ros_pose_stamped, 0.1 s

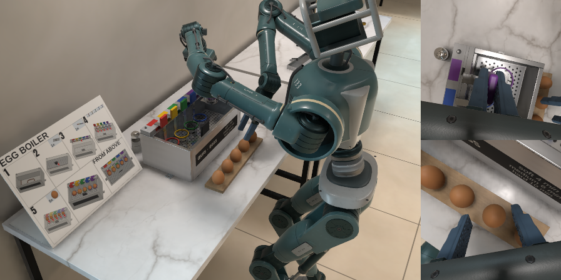R 308 -29 94, 31 25 -92, 61 -80 -1, 55. L 502 -127 246, -6 -38 -92, -99 14 0, 9. Base. Camera -84 1220 1005, 31 -75 -59, -92 -38 -1
right_pose: {position: {x: 0.3085, y: -0.0286, z: 0.0942}, orientation: {x: -0.928, y: -0.313, z: -0.193, w: 0.068}}
right_gripper: {position: 0.0555}
left_pose: {position: {x: 0.5018, y: -0.1270, z: 0.2455}, orientation: {x: 0.643, y: -0.740, z: 0.129, w: 0.151}}
left_gripper: {position: 0.0095}
base: {forward: 0.0000, left: 0.0000, turn_left: 0.000}

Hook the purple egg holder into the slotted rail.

right_pose: {position: {x: 0.3084, y: -0.0286, z: 0.0945}, orientation: {x: -0.928, y: -0.313, z: -0.193, w: 0.068}}
left_pose: {position: {x: 0.5087, y: -0.1280, z: 0.2103}, orientation: {x: 0.643, y: -0.740, z: 0.129, w: 0.151}}
left_gripper: {position: 0.0005}
base: {forward: 0.0001, left: -0.0001, turn_left: 0.000}
